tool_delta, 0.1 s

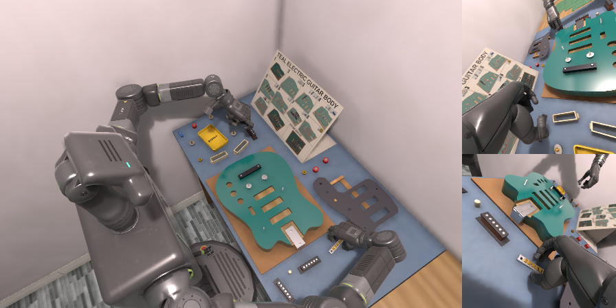R 298 1045 278, 0 100 -1, -67 1 74, 28, tips 15 25 125, 24 68 125, 6 68 125, -10 40 66, -22 39 60. L -39 932 734, 0 100 0, -93 0 38, 16, tips 17 -25 106, 17 -69 108, 6 -43 74, -10 -40 66, -21 -39 59. Base. Camera 1890, -7 84 54, 100 9 0

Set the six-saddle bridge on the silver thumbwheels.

R500500508500500500500t500500500i500501500m500500500r500500501l500500500 L500500500500500500501t500501500i501500499m500500500r500499499l501500499 B500500500
